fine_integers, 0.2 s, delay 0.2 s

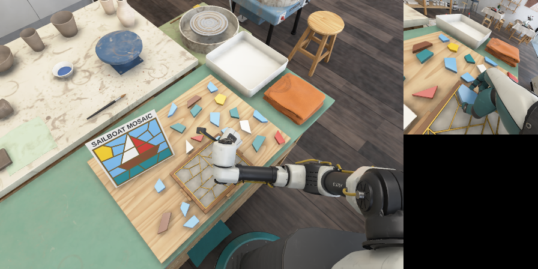R 323 -484 55, 25 -16 -96, -49 -87 2, 20, tips 15 22 124, 14 70 125, 7 45 63, -10 42 56, -22 42 51. Base. Camera 330 -31 924, 8 -48 -87, -99 -13 -1
32262,-48437,5550,29240,-7579,4278,2047,1503,2180,12433,1439,6953,12518,658,4501,6273,-1045,4226,5590,-2194,4151,5120,0,0,0

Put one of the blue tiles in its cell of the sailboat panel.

32396,-48518,4542,29224,-7575,4182,507,1605,3685,12127,1662,5447,12133,660,4503,6264,-1066,4251,5554,-2121,4060,5191,-10,9,3
